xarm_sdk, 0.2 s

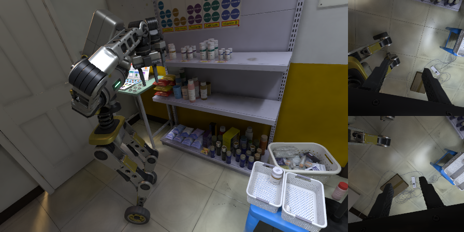R 338 -136 1200, 0 0 -100, 89 46 0, 48. L 339 133 1201, 0 0 -100, 85 -53 0, 62. Base. Camera 533 -831 1448, -14 83 -53, 99 7 -15
right.set_servo_cartesian([337.6, -135.8, 1200.1, -179.9, -0.1, 117.4])
right.set_gripper_position(374)
left.set_servo_cartesian([338.8, 133.4, 1200.9, 179.9, -0.2, 58.0])
left.set_gripper_position(477)
base.move(0.0, 0.0, 0.0)

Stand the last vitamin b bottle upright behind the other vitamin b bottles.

right.set_servo_cartesian([338.7, -134.6, 1200.2, -179.7, 0.0, 117.4])
left.set_servo_cartesian([339.7, 134.8, 1199.9, 179.9, -0.1, 58.0])
base.move(-3.5, 0.1, -0.6)
